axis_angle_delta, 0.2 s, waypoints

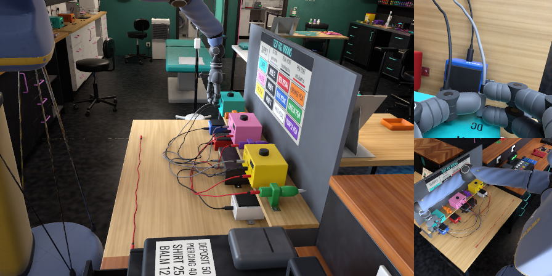R 894 29 938, -5 -14 -99, 12 98 -14, 1, tips 0 -14 159, 15 10 160, -15 10 160. Base. Camera 304 -1469 1501, 32 85 -43, 94 -33 5

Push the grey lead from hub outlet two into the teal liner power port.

position: 0.0 0.0 0.0; rotation: -0.22 0.10 0.97 0.1; gripper: 0.0; thumb: 0.0 0.2 -0.1; index: 0.0 -0.1 -0.1; middle: 0.0 -0.1 -0.1
base: 0.0 0.0 0.0
